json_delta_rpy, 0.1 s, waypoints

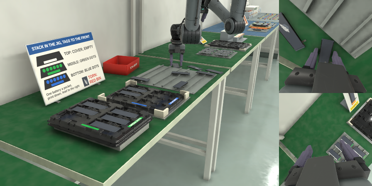R 427 -459 228, 41 -23 -88, -46 -89 2, 94. L 316 -55 6, -2 1 -100, 77 64 -1, 50. Base. Camera -656 1433 481, 61 -71 -36, -76 -65 1

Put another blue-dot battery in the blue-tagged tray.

{"right": {"position": {"x": 0.5, "y": -0.1, "z": 1.2}, "rotation": {"roll": -0.2, "pitch": 0.2, "yaw": -0.3}}, "left": {"position": {"x": 0.7, "y": 0.6, "z": 0.2}, "rotation": {"roll": 0.0, "pitch": -0.1, "yaw": 0.0}, "grip": 0.10}, "base": {"forward": -0.1, "left": 0.0, "turn_left": 0.0}}
